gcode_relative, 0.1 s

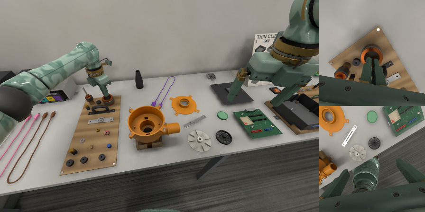R 419 -267 1057, 0 0 -100, -17 -98 0, 110. L 644 281 876, 0 0 -100, -62 -78 0, 4. Base. Head 0 48. Camera 178 0 1293, 67 0 -74, 0 -100 0

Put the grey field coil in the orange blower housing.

T2 G91 G1 X0.3 Y0.1 Z-8.2 A0.0 B0.0 C0.0 S7.2
